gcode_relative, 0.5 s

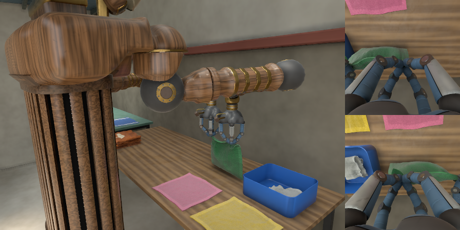R 688 -44 222, 0 0 -100, 80 61 0, 2, tips 0 -11 175, 10 -1 173, 2 10 174, -11 -2 174. L 709 116 223, 1 0 -100, -61 80 0, 4, tips 0 15 175, 10 2 172, -1 -9 172, -13 -2 175. Base. Camera -314 -770 649, 62 76 -22, 77 -64 -4

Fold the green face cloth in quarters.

T1 G91 G1 X-28.6 Y13.1 Z28.4 A0.1 B0.1 C1.6 S0.0
T2 G91 G1 X-32.6 Y13.2 Z27.4 A-0.1 B-0.3 C1.5 S0.0
